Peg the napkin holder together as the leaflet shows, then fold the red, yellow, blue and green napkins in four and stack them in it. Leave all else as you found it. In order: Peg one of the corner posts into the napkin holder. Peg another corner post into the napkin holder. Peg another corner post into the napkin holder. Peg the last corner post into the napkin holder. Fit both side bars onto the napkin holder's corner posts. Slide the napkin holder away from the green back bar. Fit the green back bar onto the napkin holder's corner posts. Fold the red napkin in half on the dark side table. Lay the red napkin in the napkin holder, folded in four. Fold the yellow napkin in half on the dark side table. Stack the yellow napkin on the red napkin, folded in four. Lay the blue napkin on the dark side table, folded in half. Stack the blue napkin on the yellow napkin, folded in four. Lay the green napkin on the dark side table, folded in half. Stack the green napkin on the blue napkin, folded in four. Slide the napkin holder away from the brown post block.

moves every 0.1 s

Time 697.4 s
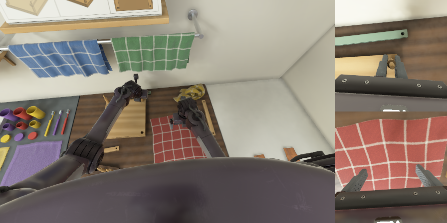C561 R521683325500600500599500514110e556626241 L459683377503591542600500492015e436612269 E492560

L500503499
L500503498
L500503498
L500504499
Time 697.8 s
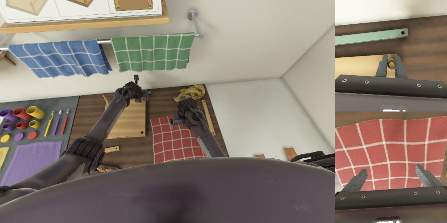C561 R521683325500600500599500514110e556626241 L459685376503591542600500493015e436611269 E492560

L500504499
L500504499
L500506499
L500500500
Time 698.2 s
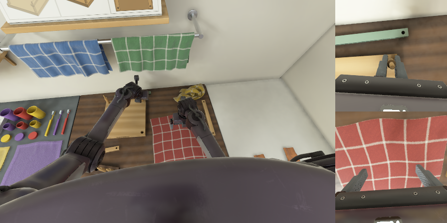C561 R521683326500600500599500514110e555626242 L459686377503591542600500493015e437611270 E492560

L500500499
hold
hold
hold
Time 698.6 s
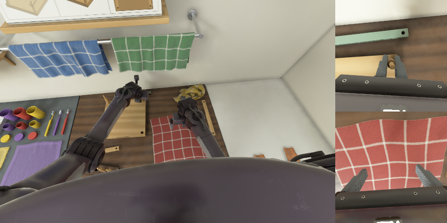C561 R521683325500600500599500514110e556626241 L459686377503591542600500493015e437611269 E492560

hold
hold
L500502498
L500504498
L500506498
